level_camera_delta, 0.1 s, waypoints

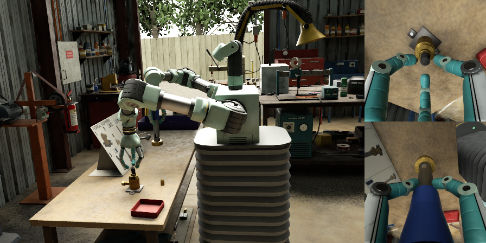R -159 389 1732, 0 100 0, 57 -1 -82, 24, tips 0 -19 144, 17 10 144, -18 10 144. L -256 530 1483, 1 100 0, 86 -1 -50, 34, tips 0 25 147, 22 -12 147, -22 -13 146. Base. Camera 653, -1 22 97, 100 5 0

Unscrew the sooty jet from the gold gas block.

R500498500500500500486t500530481i464479469m536480469 L500522501500499500485t500492500i492504500m506504500 B500500500
